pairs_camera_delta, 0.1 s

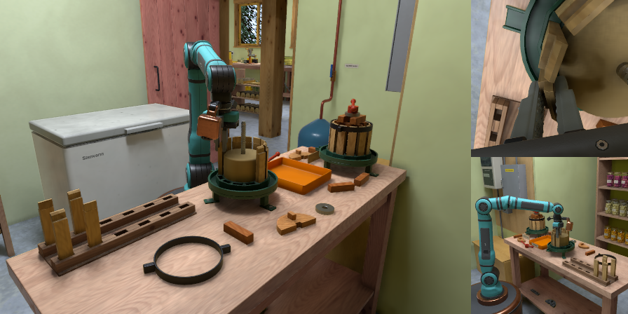R -48 -32 1104, -1 95 32, 97 8 -21, 13. Base. Camera 500, 0 -95 -32

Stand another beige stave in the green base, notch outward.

position x=+1 y=+2 z=+1 rotation rx=+0.0 ry=+0.5 rz=+0.2 grip=+18
